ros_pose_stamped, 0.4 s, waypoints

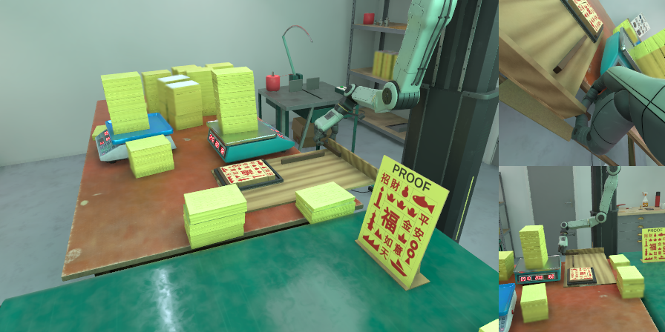R 23 -462 802, -5 -20 -98, 97 -25 0, 0, tips 22 43 128, 25 69 130, 8 53 77, -13 50 69. Base. Camera 1111 614 1439, -48 -76 -44, -83 55 -4
pose: {position: {x: 0.0226, y: -0.4620, z: 0.8021}, orientation: {x: 0.787, y: 0.608, z: -0.083, w: 0.064}}
gripper: {position: 0.0000}
thumb: {thumb_x: 0.0224, thumb_y: 0.0427, thumb_z: 0.1278}
index: {index_x: 0.0252, index_y: 0.0685, index_z: 0.1302}
middle: {middle_x: 0.0080, middle_y: 0.0526, middle_z: 0.0771}
ring: {ring_x: -0.0133, ring_y: 0.0498, ring_z: 0.0693}
base: {forward: 0.0000, left: 0.0000, turn_left: 0.000}

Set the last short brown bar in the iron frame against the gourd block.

pose: {position: {x: 0.0323, y: -0.4635, z: 0.8332}, orientation: {x: 0.787, y: 0.608, z: -0.082, w: 0.064}}
thumb: {thumb_x: 0.0232, thumb_y: 0.0512, thumb_z: 0.1239}
index: {index_x: 0.0265, index_y: 0.0598, index_z: 0.1257}
middle: {middle_x: 0.0080, middle_y: 0.0536, middle_z: 0.0758}
ring: {ring_x: -0.0133, ring_y: 0.0510, ring_z: 0.0672}
